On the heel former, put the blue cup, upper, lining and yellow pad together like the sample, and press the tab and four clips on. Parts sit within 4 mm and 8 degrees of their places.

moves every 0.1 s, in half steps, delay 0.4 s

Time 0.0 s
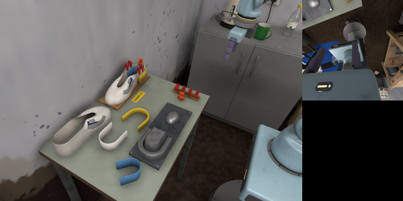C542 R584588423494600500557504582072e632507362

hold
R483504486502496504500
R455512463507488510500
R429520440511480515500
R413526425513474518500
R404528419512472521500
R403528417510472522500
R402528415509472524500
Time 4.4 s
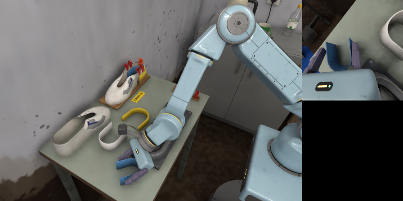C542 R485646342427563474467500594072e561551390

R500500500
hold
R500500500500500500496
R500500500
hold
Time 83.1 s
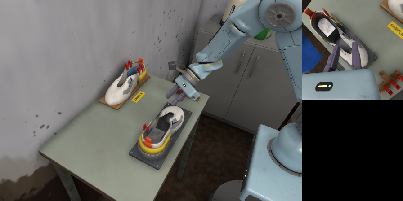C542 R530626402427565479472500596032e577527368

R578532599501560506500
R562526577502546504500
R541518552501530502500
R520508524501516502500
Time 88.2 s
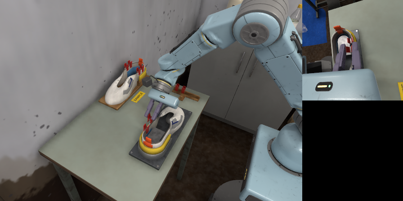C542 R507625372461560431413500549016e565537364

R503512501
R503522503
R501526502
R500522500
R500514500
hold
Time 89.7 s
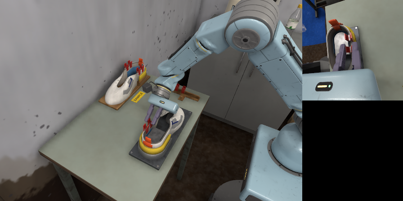C542 R507631372460560430413500550016e562540366

R502502499
R502500499502500499500
R500498500
R500496500
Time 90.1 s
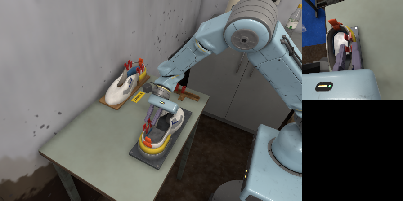C542 R507632372460559430413500550016e562541366

R500494500
R500494500
hold
hold
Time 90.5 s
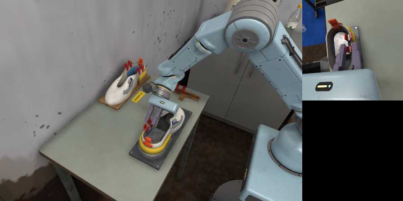C542 R507631372460560431413500550015e562540366

hold
hold
hold
R500506500
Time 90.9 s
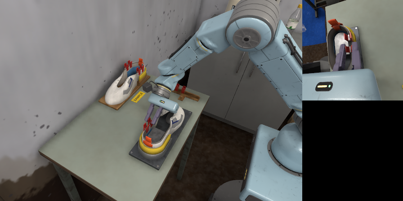C542 R507631372460560431413500550015e562540365

R500510500
hold
hold
R500504500502500499510
R500504500502500499508
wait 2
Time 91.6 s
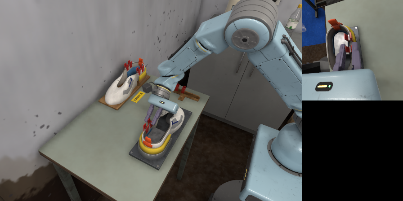C542 R507632372460560430413500550015e562541366

hold
hold
R501470502500502500508
R503444512498506501500
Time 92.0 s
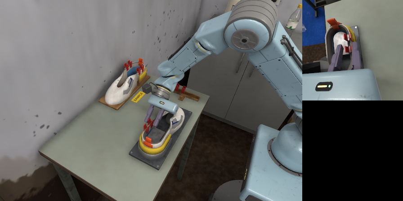C542 R507632372460560431413500550024e562541366

R525446546501528502500e544458500
R549472583500552500500e547458507
R562490602500564500500e543464518
R561508604500564500500e530476523
R563518603500564500500e521488526
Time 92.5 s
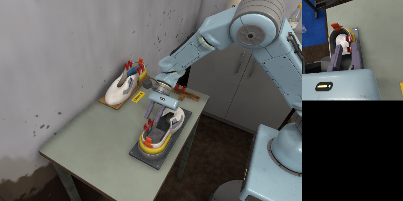C542 R508625375457560432415500553032e568535365

R566522606500566500500
R569526609502566499500
R569528609502566499500
R569532609500566500500
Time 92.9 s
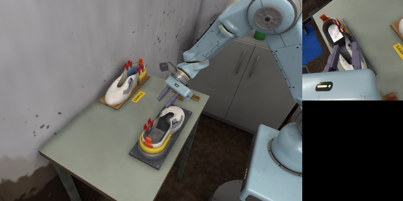C542 R521623396431560459449500586032e575529370

R570532606500566500500
R569532603500564500500e484524532
R565530595499560498500
R548524572499546498500
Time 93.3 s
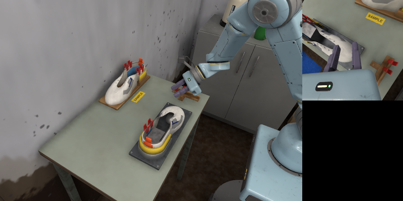C542 R536629419420560497496499600032e576530378

R536516550502532499500
R517510523502516499500
R504504509
hold
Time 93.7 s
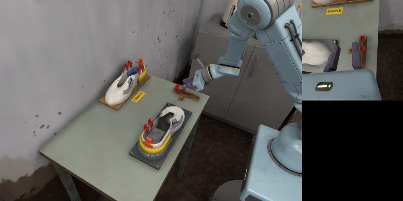C542 R550636440427560532540500592032e573535385

hold
hold
hold
R488514499
